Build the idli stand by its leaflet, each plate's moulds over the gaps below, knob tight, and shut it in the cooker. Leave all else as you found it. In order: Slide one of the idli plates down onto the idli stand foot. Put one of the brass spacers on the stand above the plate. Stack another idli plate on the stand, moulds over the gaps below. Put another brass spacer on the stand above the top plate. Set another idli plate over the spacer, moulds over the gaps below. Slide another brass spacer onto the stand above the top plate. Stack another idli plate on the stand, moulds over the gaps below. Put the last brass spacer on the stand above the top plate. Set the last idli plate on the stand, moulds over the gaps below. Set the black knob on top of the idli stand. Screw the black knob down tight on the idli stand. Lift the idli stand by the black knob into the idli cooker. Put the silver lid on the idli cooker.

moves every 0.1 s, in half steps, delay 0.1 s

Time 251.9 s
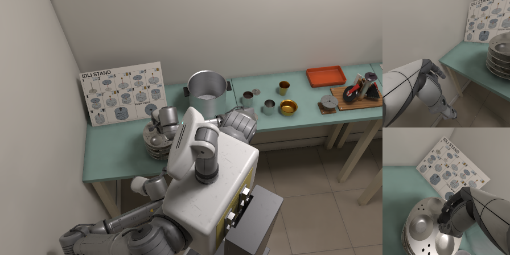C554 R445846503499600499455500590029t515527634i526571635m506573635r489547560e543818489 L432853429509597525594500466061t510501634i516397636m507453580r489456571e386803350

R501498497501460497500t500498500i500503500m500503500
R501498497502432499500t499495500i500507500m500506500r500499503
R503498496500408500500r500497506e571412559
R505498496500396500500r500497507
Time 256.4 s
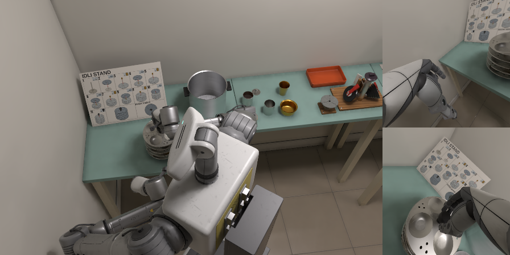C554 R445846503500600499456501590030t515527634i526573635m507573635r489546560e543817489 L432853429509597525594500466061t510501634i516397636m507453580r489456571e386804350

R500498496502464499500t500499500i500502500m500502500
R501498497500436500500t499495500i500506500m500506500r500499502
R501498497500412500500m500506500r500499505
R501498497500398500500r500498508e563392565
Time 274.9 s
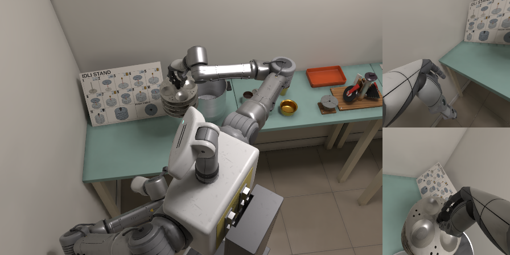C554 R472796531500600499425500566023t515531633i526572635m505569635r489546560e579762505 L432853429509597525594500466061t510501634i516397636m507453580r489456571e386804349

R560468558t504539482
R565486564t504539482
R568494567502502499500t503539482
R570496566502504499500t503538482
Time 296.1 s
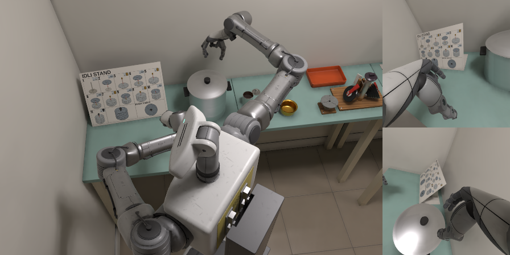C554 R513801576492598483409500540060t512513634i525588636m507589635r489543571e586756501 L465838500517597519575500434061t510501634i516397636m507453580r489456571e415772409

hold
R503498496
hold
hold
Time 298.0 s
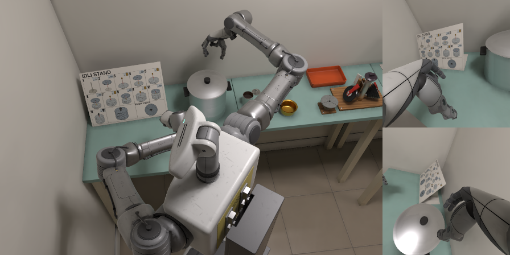C554 R513800576493598483409500540060t512513634i525589635m507589635r489543571e586756501 L465838500517597519575500434061t510501634i516397636m507453580r489456571e415772409

done
